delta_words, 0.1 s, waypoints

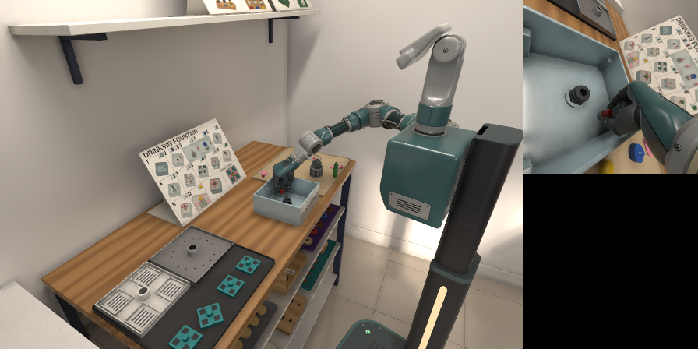R 59 644 1043, -10 99 10, -94 -6 -33, 7, tips 15 31 125, 15 64 126, 7 44 67, -10 41 59, -22 41 53. Base. Camera 1565, -2 48 88, 100 3 0

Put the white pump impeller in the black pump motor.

R left 1 up 9 tipaway 1 open 3t500498500i500501500m500500500r500500500l500500500 B500500500
